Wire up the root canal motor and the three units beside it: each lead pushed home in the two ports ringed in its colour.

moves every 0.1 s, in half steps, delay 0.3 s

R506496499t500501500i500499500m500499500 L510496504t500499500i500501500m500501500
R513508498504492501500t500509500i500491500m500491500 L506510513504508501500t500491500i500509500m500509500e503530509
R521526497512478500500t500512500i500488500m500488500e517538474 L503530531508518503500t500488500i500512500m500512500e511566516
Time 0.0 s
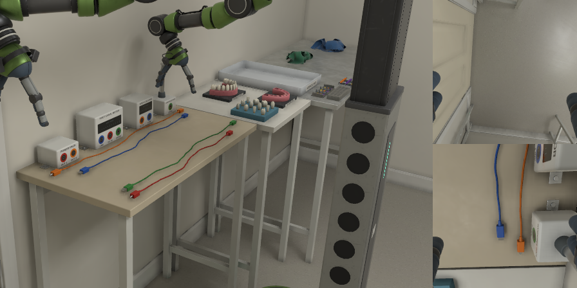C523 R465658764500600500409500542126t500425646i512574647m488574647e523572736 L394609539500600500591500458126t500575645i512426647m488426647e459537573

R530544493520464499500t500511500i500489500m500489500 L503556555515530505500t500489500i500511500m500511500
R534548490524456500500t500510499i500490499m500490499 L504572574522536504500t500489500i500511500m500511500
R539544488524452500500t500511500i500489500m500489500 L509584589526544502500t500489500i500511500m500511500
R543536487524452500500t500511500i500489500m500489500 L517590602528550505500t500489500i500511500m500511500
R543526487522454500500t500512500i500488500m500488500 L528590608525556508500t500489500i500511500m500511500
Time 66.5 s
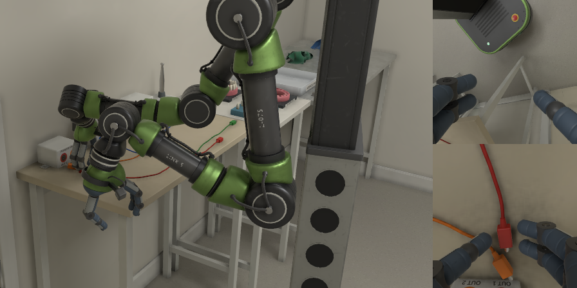C523 R407686638493600502467500406026t500478645i512521646m488522646e491627618 L451661524521594526419532451059t500539645i512463647m488463647e533635505

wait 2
Rt500504500i500496500m500497500
Rt500505500m500496500
Rt500505500i500496500m500496500
Rt500505500i500496500m500496500
Rt500505500i500496500m500496500
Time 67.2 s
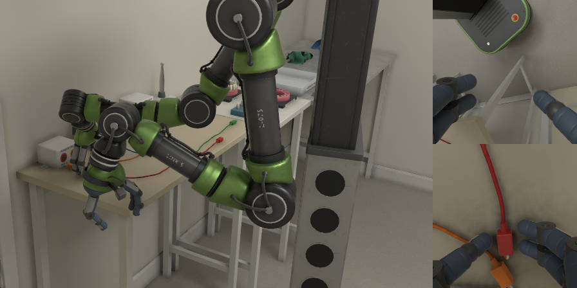C523 R407688638494600502467500405023t500480645i512520646m488520646e491627618 L451661524521594526419532451059t500539645i512463647m488463647e533635505

Rt500505500i500496500m500496500
Rt500501500i500495500m500501500
Rt500499500i500498500m500501500
Rt500508497i500495498m500494498
Rt500517493i500490496m500488496
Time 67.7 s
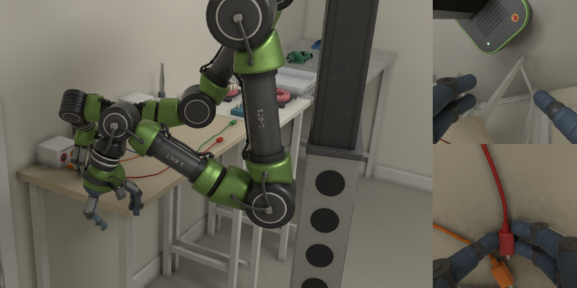C523 R407688638494600502467500405012t500486646i512515647m488516647e491627618 L451661524521594526419532451059t500539645i512463647m488463647e533635505

Rt500513495i500492497m500490497
Rt500513494i500491496m500489496
Rt500514494i500490496m500487496
Ri500489496
Rt500514493m500487495
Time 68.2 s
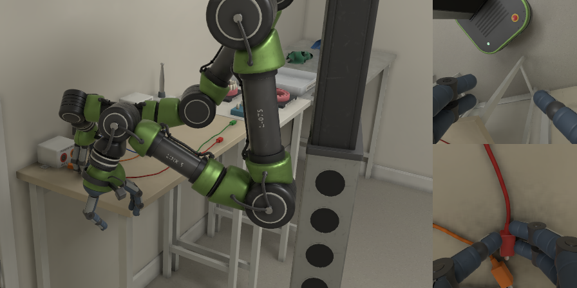C523 R407688638494600502467500405008t500489645i512513646m488516646e491627618 L451661524521594526419532451059t500539645i512463647m488463647e533635505

Ri500489495m500486495
Rt500515493i500488495
R502488500
R502466500
R502450500500502500500
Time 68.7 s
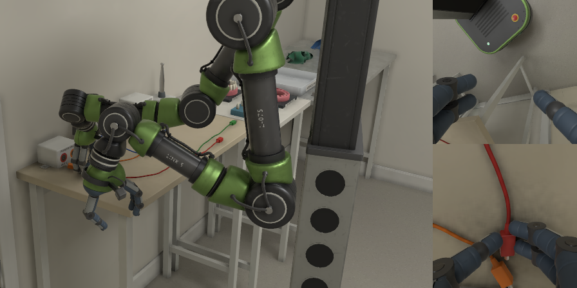C523 R407688638494600502467500405007t500489644i512513646m488516647e491627618 L451661524521594526419532451059t500539645i512463647m488463647e533635505

R503448505500504502500
R492466513500506500500
R470492523500506500500
R450508530
R446510529
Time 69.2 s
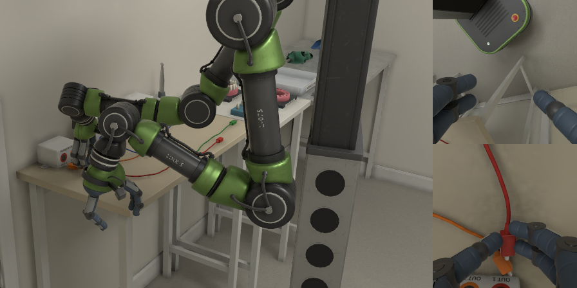C523 R407681638493600502466500406007t500490644i512512646m488516647e491627618 L451661524521594526419532451059t500539645i512463647m488463647e533635505

R457504523t500516492i500487495m500485494
Rt500518491i500486494m500483493
hold
R502498502
hold
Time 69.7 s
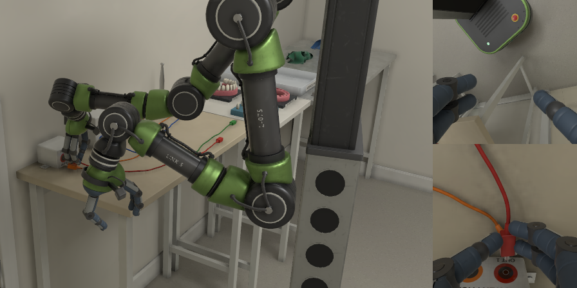C523 R398682643494600502464500407007t500490644i512512646m488516647e481621620 L451661524521594526419532451059t500539645i512463647m488463647e533635505

R502500500
R504500499
R520500489
R540502478
R556510471
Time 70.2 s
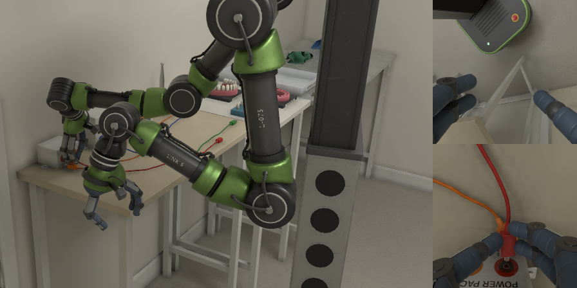C523 R398682643493600503464500407007t500490644i512512646m488516647e481621620 L451661524521594526419532451059t500539645i512463647m488463647e533635505

R558520471
R544530477
R527534486
R511526494
hold
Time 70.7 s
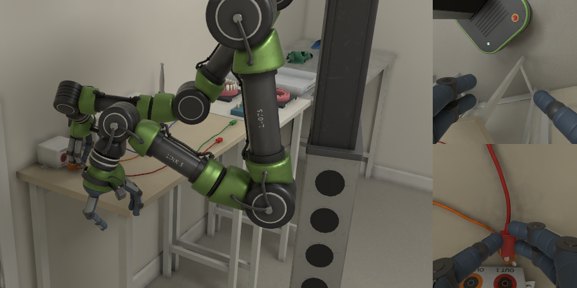C523 R405684639493600503464500407007t500490644i512512646m488516647e490626618 L451661524521594526419532451059t500539645i512463647m488463647e533635505

hold
hold
hold
Rt500511494i500492496m500488495
Rt500498499i500502499m500497498
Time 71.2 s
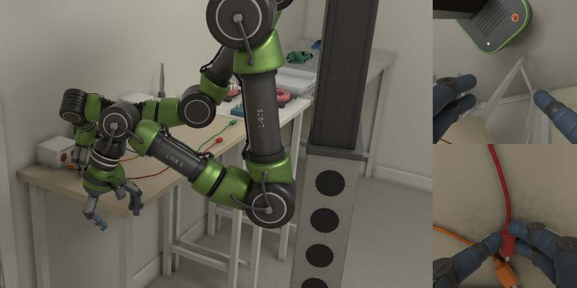C523 R407688638493600503464500407007t500490644i512512646m488516647e491627618 L451661524521594526419532451059t500539645i512463647m488463647e533635505

Rt500489502i500509501m500504500
Rt500488502i500510502m500506500
Rt500489502
Rt500496500m500503500
hold
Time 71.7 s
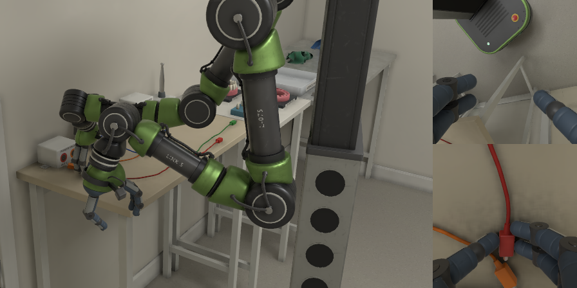C523 R407688638494600502464500407020t500481645i512518646m488519646e491627618 L451661524521594526419532451059t500539645i512463647m488463647e533635505

Ri500501500
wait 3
R502496500
R502488500
R502480500
R502474500
R504470501i500499500
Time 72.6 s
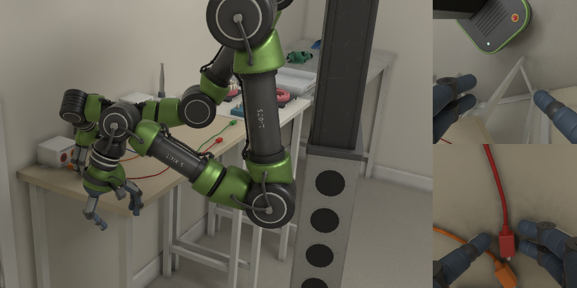C523 R407688638493600503464500407027t500477645i512522647m488522647e491627618 L451661524521594526419532451059t500539645i512463647m488463647e533635505

R502468500
R504470501
R502478500
hold
hold
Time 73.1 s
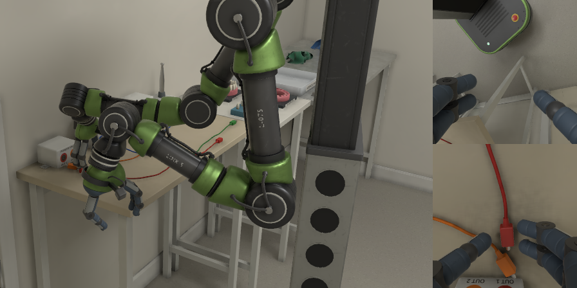C523 R408682638493600503464500407027t500477645i512521647m488522647e492627618 L451661524521594526419532451059t500539645i512463647m488463647e533635505

hold
hold
R498516498500502500500
R496534497500504500500
R496542497
R498538498
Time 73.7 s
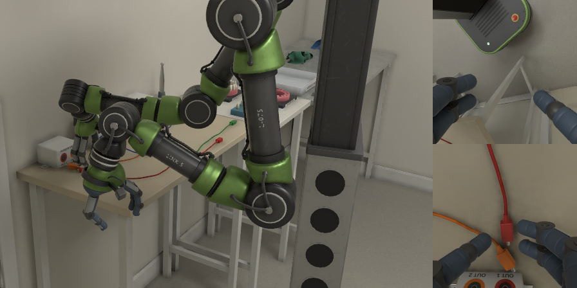C523 R408681638493600503464500407027t500477645i512521647m488522647e491627618 L451661524521594526419532451059t500539645i512463647m488463647e533635505

R500524498
hold
hold
hold
Rt500504500i500495500m500496500
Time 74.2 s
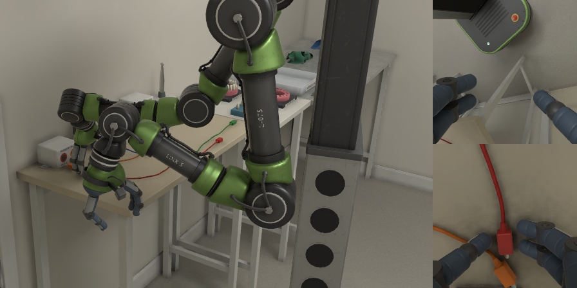C523 R407688638494600503463500407027t500477645i512521647m488522647e490626618 L451661524521594526419532451059t500539645i512463647m488463647e533635505

Rm500495500
R504498501t500504500i500495500m500495500
Rt500504500i500495500m500495500
Rt500504500i500495500m500495500
Rt500504500i500494500m500495500
Rt500505500i500494500m500498500
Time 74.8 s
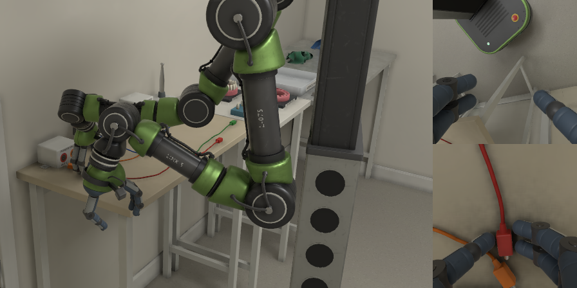C523 R407688638494600503463500407016t500482645i512515647m488516647e490626618 L451661524521594526419532451059t500539645i512463647m488463647e533635505

Rt500499500i500494500m500500499
R502488498i500494500
R502466498500502500500t500506498i500496498m500495499
R500452500500504500500t500516494i500491495m500489497
R498448502498506498500t500518493i500490495m500488496
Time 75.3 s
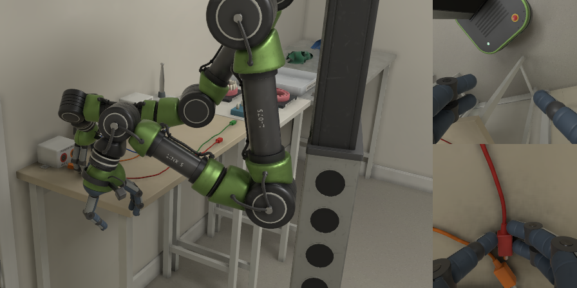C523 R407688638494600503463500407012t500483646i512509648m488514646e490626618 L451661524521594526419532451059t500539645i512463647m488463647e533635505

R484466509498508498500i500488494m500487495
R464490520498508498500
R451508528t500507496i500492496m500493497
R448512530t500494504i500502502m500503503
R459506523t500496504m500501503
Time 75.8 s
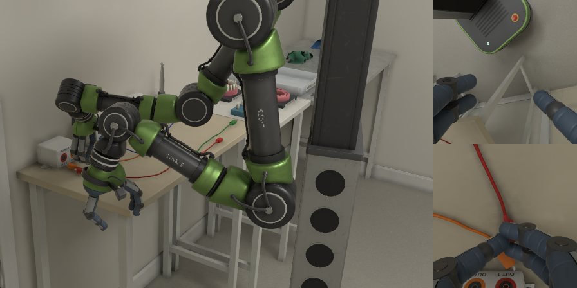C523 R405681639495600502459500409000t500496641i512503644m488504644e487624618 L451661524521594526419532451059t500539645i512463647m488463647e533635505

Rt500497504i500501502
Rt500501502m500498501
Rt500502499i500498499m500498499
Rt500511495i500491496m500491496
Rt500518490i500485493m500485493
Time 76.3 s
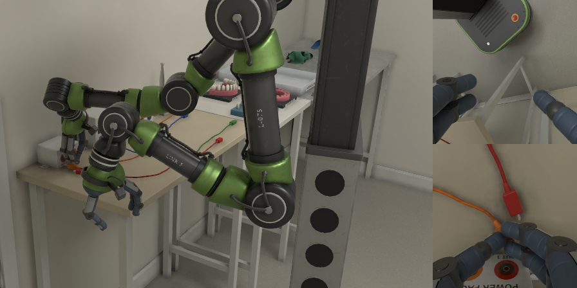C523 R397682643495600502458500409000t500493645i512505646m488505647e479619620 L451661524521594526419532451059t500539645i512463647m488463647e533635505

R504500499500498500500t500518490i500485493m500485493
R517498487500482500500t500509494i500494496m500494496
R533496475500466502500t500493500i500509500m500509500
R545494465502454502500t500481502i500519501m500519501
R547492463502456502500t500481503i500519502m500519502
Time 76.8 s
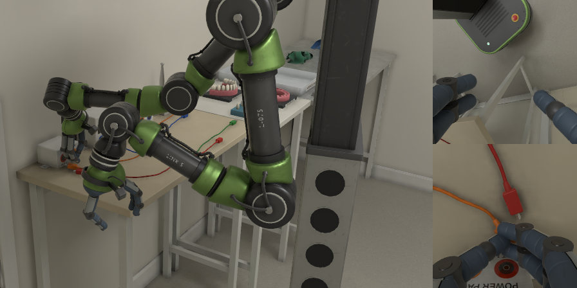C523 R398682642495600502460500408000t500497643i512501645m488502645e480619620 L451661524521594526419532451059t500539645i512463647m488463647e533635505

R535494474502468502500
Rm500506501
Rt500499500i500502500m500501500
hold
hold
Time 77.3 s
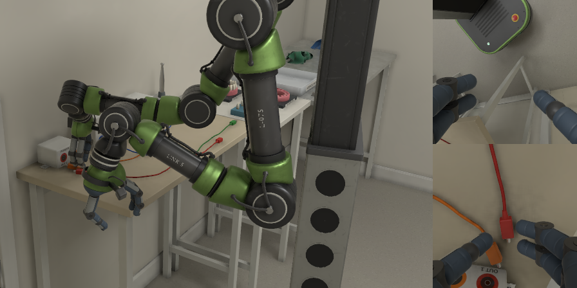C523 R405681637493600501484500401026t500478646i512521647m488521647e492627617 L451661524521594526419532451059t500539645i512463647m488463647e533635505

hold
R504516499
R504532499500498500500
R504540499
R502534498
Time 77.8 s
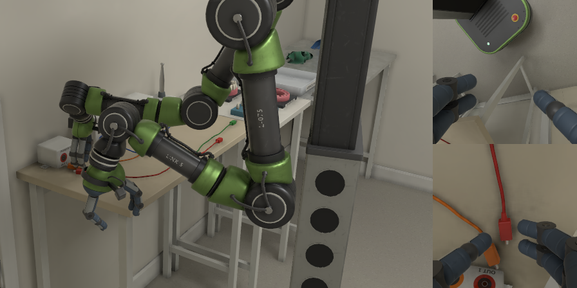C523 R405682636493600501485500401026t500478645i512522647m488521646e492627617 L451661524521594526419532451059t500539645i512463647m488463647e533635505

R502522498
hold
R502504500
R502500500
hold
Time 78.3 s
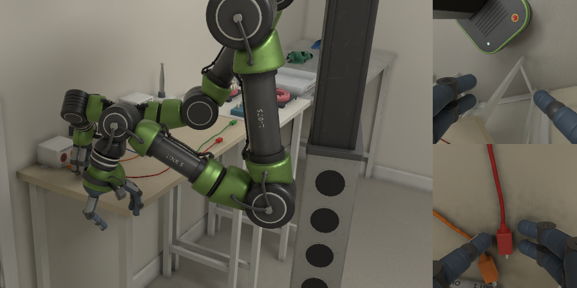C523 R405688636493600501485500401026t500478645i512522647m488521646e493627617 L451661524521594526419532451059t500539645i512463647m488463647e533635505

hold
Rt500505500i500495500m500495500
hold
Rt500505500i500495500m500495500
Rt500505500i500495500m500495500
Rt500505500i500495500m500495500
Rt500505500i500495500m500495500
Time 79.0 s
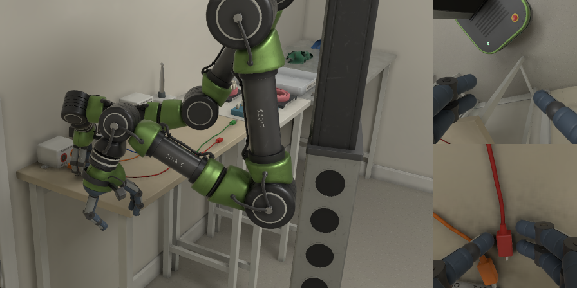C523 R405688636493600501485500401019t500482645i512518647m488517646e493627617 L451661524521594526419532451059t500539645i512463647m488463647e533635505

Rt500499500i500495500m500500499
Rt500499500i500495500
Ri500494500
Ri500494499
Rt500506497i500496498m500497499
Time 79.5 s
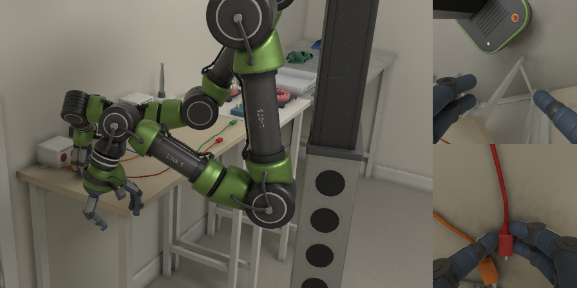C523 R405688636493600501485500401012t500484646i512512647m488515647e493627617 L451661524521594526419532451059t500539645i512463647m488463647e533635505

Rt500515494i500492496m500491498
Rt500521490i500486493m500486495
Rt500521490i500484492m500485494
hold
hold
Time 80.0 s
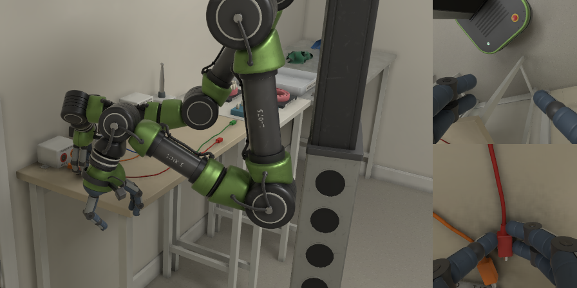C523 R405688636493600501485500401008t500486645i512510647m488514646e493627617 L451661524521594526419532451059t500539645i512463647m488463647e533635505

R501492482t500513494i500489495m500489496
R498486463
R496486442
R495492434
R496502440
